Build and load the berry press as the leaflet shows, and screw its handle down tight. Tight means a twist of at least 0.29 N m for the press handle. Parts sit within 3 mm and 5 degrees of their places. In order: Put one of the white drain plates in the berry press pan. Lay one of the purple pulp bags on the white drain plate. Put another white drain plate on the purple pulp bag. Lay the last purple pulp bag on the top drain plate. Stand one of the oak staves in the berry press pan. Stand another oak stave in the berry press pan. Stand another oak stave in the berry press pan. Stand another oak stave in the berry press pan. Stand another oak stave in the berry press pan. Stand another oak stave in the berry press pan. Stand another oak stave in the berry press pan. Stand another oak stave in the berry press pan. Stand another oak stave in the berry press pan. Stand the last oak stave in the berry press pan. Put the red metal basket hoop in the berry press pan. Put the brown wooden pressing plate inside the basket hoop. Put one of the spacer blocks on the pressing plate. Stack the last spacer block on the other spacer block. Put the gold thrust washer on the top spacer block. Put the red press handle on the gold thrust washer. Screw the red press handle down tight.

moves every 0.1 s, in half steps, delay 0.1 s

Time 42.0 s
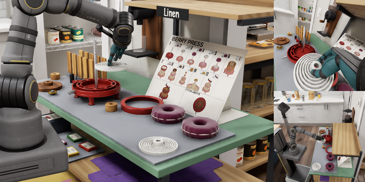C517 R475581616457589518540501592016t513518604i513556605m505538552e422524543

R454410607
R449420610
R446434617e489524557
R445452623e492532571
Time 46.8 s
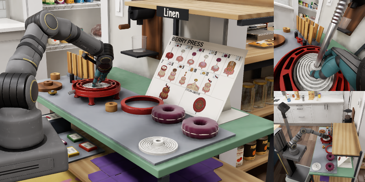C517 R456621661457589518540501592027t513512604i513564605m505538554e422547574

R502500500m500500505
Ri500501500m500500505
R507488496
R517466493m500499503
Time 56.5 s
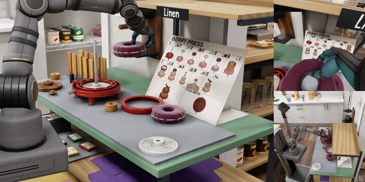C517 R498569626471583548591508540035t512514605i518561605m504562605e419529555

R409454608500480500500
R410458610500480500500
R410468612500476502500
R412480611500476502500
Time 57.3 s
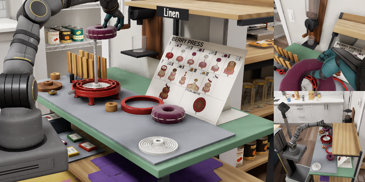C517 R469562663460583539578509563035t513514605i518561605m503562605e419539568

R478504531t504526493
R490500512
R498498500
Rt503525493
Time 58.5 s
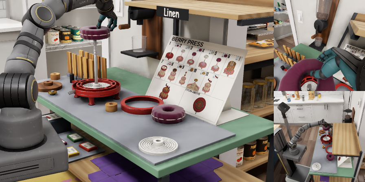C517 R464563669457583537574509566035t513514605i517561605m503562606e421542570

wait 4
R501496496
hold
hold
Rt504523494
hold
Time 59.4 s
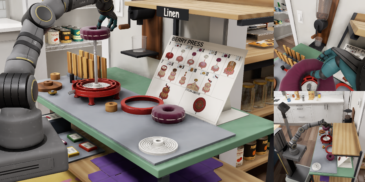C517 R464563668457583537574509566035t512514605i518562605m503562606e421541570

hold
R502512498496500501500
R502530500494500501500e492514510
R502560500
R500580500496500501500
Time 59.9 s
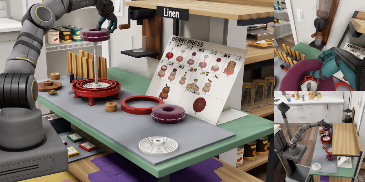C517 R464567669457583535574510566035t513514605i518562605m503562606e420543571

R502596498
R501600496
R501602496
R499600496
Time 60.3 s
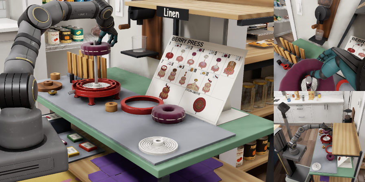C517 R464584669457583535574511566035t512514605i518562605m503562606e417543572

R501600496
R502600498e497520515
R501598496
R500592498
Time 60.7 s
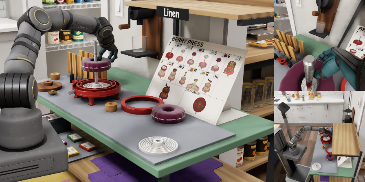C517 R464601668457584535574511566035t512514605i518562605m503562606e416546574

R499576496
R499560496
R499546496
R497536496t503517496i499490497m501494498
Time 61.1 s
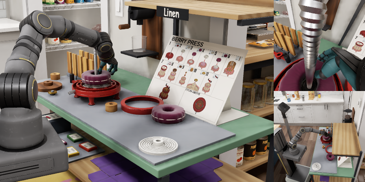C517 R464613668457584535574511566035t512514605i518562605m503562606e417548576

R498524498t501506499i500496499m500498499
R500512498t500499500i500501500m500501500
Ri500501500
R500500498t500498500i500502500m500502500
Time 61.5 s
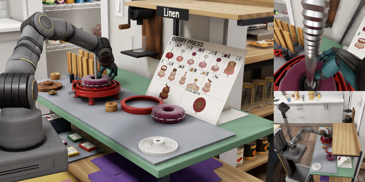C517 R464616668457583534574511566039t512512605i518564605m503564606e418549577

Rt501498500i500502500m500503500
Rt501496500i500503500m500504500
Rm499504500
Rt501495499m499504500
R500488498t501494499
R499464496m500504501
R506448487t501493500m500503501
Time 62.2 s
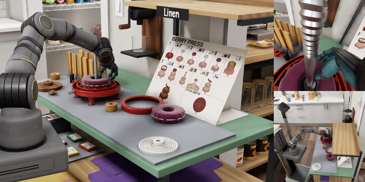C517 R464616668457583534574511566044t511511604i518566605m502568605e418549576

R517442472t502494500m500499500
R532458445500498500500e503466473
R546474413502496498500t501494500e509456462
R555486389502492498500t500501500m500499500e517450452
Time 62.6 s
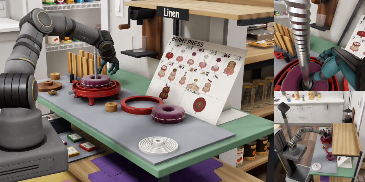C517 R467608663457583534574511567049t513506604i518566605m502568606e418543572

R561494374501490496500t500505501m501499500e524450446
R563496365499490496500t500506501m501499500e528454447
R563500363499490496500m501499500e531462449
R562502361499490496500t500503500e531468453
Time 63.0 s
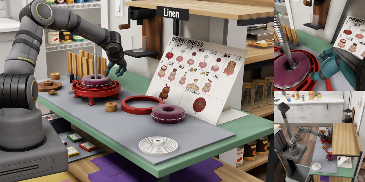C517 R476607643457584533571508570044t513510605i518566605m503567606e422535563

R562506361500490498500e532476457
R560510360500490498500e533482463
R556516360500490498500e537490468
R554520361501490496500e538496474
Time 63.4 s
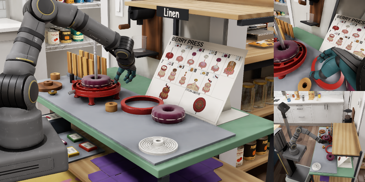C517 R486608620457585531567507574042t513512605i518567605m504567606e428532556

R554524361501490496500
R552524361501490496500
R552526361500490498500
R550526362500490498500
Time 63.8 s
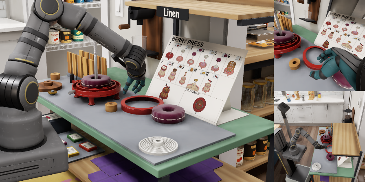C517 R495612597458586529563504578042t513512605i518567605m504567606e435532553

R550528362500490498500e564526491
R550528362499488496500e569532488
R552526361499488496500e575538485
R552524361501488496500e578542474
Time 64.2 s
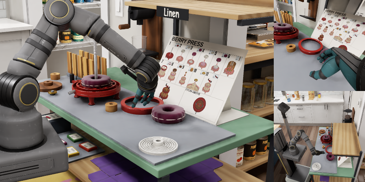C517 R503617574458587527558503581042t513512605i518567605m504567606e446537551

R552522361501488496500e579546466
R549522366501486496500e577550458
R546520371501486496500e572550451
R541516390501488496500e562546453
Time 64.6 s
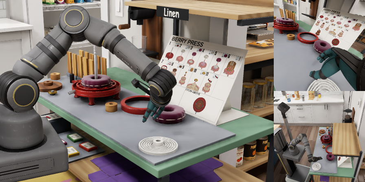C517 R512620552458587524552501585042t513512605i518567605m504567606e459545544

R532514414501492496500
R520510445499494496500
hold
hold
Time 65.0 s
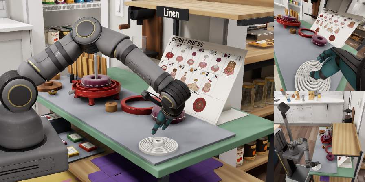C517 R517623538459588523547500588042t513512605i518567605m504567606e465550539

R502500498
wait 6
R500500502
hold
hold
Ri500501500m500499499
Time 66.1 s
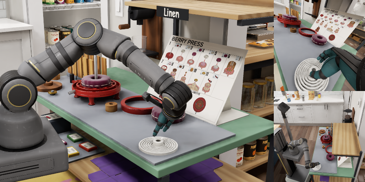C517 R517623538459588522547500588042t513512605i518567605m504567606e465550539

Rt499495500i499506501m500491496
Rt499487501i497515501m500478483
Rt500481499i496519499m501473468
Rt500483498i496515497m502481464
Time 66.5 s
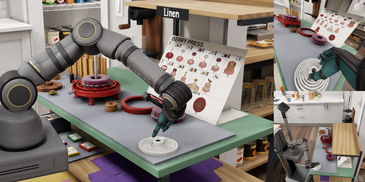C517 R517623538459588522547500588050t512500605i515582606m504544588e465550539

Rt500489498
Rm500499490
Rm500500496
hold
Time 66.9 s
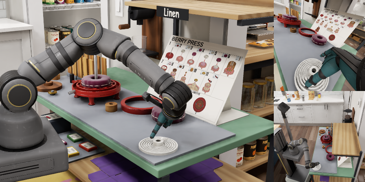C517 R517623538459588522547500588060t512490603i513588604m505537563e465550539

R500502502t500505501i500494501
R498510502t500511501i500489501
R498516502t500515501i500488500
R498522502t500512500i500492499
R500522502t500510500i500493499
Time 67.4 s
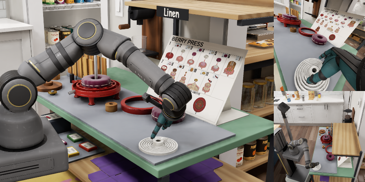C517 R517625538459588522547500588041t513502605i513575606m505537562e466550539

R500522502t500505500i500496500
R500522500t500502500i500498500
R500524500t500502500i500497500
R500522500t500507500i500492500m500500498
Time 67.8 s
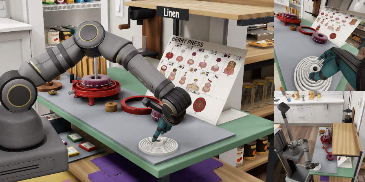C517 R517628538459588522547500588032t513509605i513570605m505537562e467552539

R500520500t501500500i500499500m500499500
R500516500t500505500i500495500
Rt500501500i500498500m500500501
R500506500t500504500i500495500
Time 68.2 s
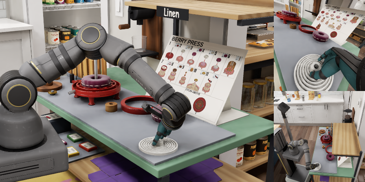C517 R517632538459588522547500588025t513513605i513565605m505536562e468554539

Rt500504500i500495500
Rt500505500i500495500
Rt500504500i500495500
Rt500505500i500495500
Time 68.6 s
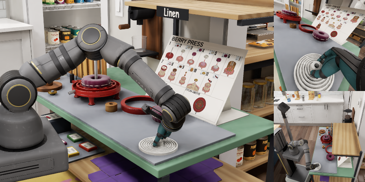C517 R517632538459588522547500588018t513517605i513559605m505536562e468554539

Rt500501500i500499500
Rt500506499i501494499m500500499
Rt500511497i501489497m500500497
R500496500t501514496i502486496
R498484502t501513497m500500497
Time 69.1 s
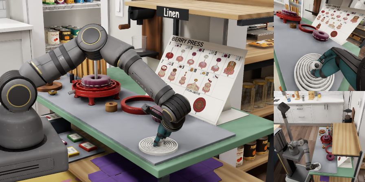C517 R517632538459588522547500588015t513519604i513557605m505536560e468554539

R495468507t502514497i502486496m500500497
R487454525t501514497e473470520
R475444548m500500497
R462434575
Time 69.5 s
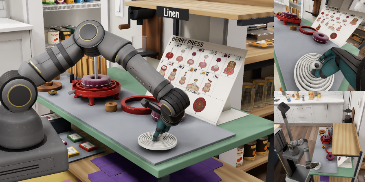C517 R515626542459589522547500588015t513519604i513557605m505537557e464549541

R453424593
R447418600m500500498
R445414603e407432523
R445414603
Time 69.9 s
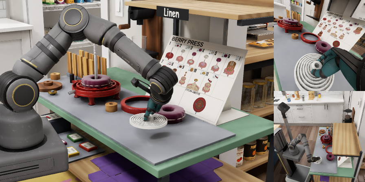C517 R507613557459589522547500588015t513519604i513557605m505537554e451537546

R445414605t502514497m500501499
R445416605
R445416605
R445418605
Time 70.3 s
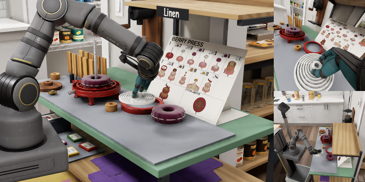C517 R497600575459589522547500588016t513519604i513557605m505537553e435528545

R446420607
R446422609
R445426611
R445430613e465490487
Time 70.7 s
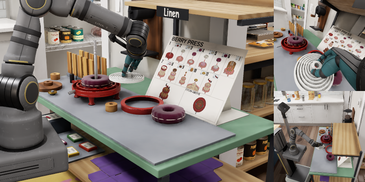C517 R488587593459589522547500588016t513519604i513557605m505538553e426524539

R445434615
R446438617
R444440619
R445444621
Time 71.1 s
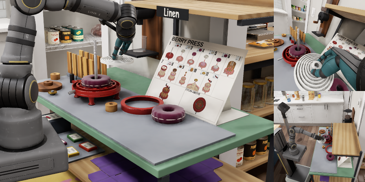C517 R479576612459589521547501588016t513519604i513557605m505538553e422523539

R445448623
R443452623
R443454623
R443458623e489530569
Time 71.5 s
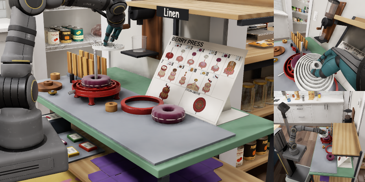C517 R470568633459589521547501588016t513519604i513557605m505538553e420525547

R443464623e491536575
R444480619
R446496609
R458508586
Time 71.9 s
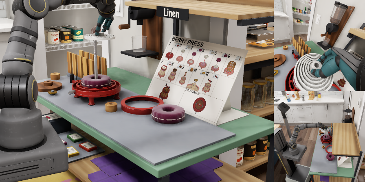C517 R460564653459589521547501588016t514519604i513557605m505538553e419532559

R469510561
R484506532
R494502513
hold
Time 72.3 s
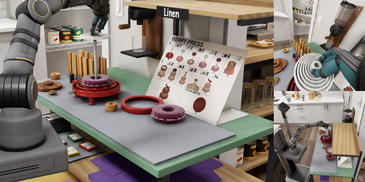C517 R456566661459589522547500588016t514519604i513557605m505538553e419535564

hold
hold
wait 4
R503498495
hold
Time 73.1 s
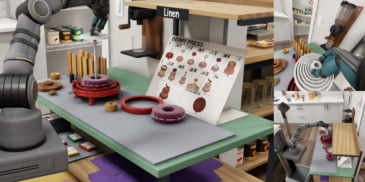C517 R456566661459588522547500588016t514519604i513557605m505538553e419535564

hold
hold
hold
R500510500500500498500
R500522500499500496500
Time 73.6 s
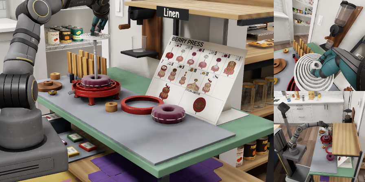C517 R456566661459588522547500588016t514519604i513557605m505538553e419535564

R498536500
R500548500
R502566498
R502584498e491504506
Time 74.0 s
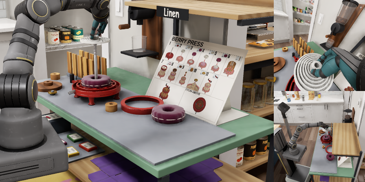C517 R456572661460589522547500588016t514519604i513557605m505538553e418535564

R502596498e492508510
R502602498
R502602498
R502602498
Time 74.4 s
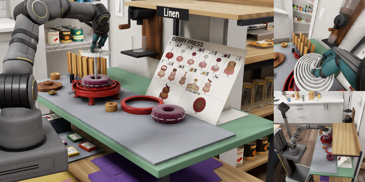C517 R456588661460589522547499588016t514519604i513557605m505538553e417536565

R502598498
R502588498
R502568498
R502548498t500511498i501489497
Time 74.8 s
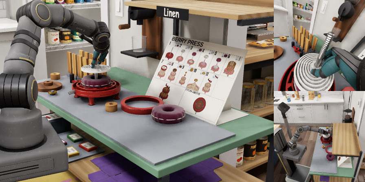C517 R456604661460589522547500588016t514519604i513557605m505538553e419539568

R502526498t500504499i500496499
R502514498t500499500i500501500
Rt500499500i500501500
Rt500498500i500502500
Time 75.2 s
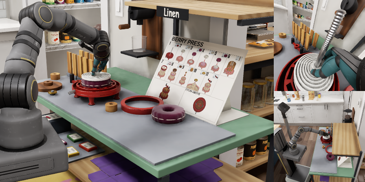C517 R456609661461589522547500588018t514518604i513559605m505538553e420540569

Rt500498500i500502500
Rt500495500i501506500m500500501
Rt499493500i500508500m500499505
Ri500507500m500499506
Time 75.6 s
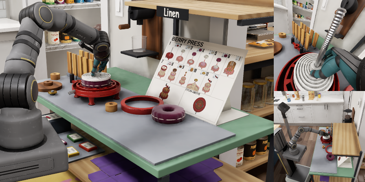C517 R456609661461589522547500588025t513513605i513565605m505537555e420540569

Rm500499506
Rt500499500m500500504
R505488497m500500503
R515468491e495494495
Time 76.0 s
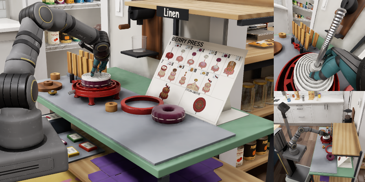C517 R456609661460589522547500588030t513510605i513568605m505536561e420540569

R527452482
R540444474500502500500
R560456462500506502500
R581472445501510504500
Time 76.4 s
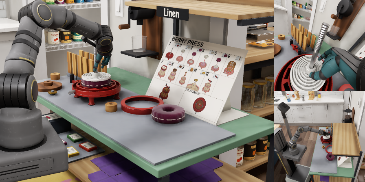C517 R461601658461589522548499588030t513510605i513568605m505536562e420538567

R599494431501514506500
R607512424500516508500
R613522422500518508500
R613528422500520510500e547516501
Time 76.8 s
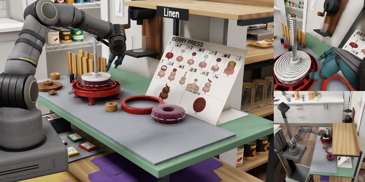C517 R478601646459588526555501583030t513510605i513568605m505536562e427537564

R615530422500520508500
R613532420500518508500
R613532420499516506500
R613532420502516508500
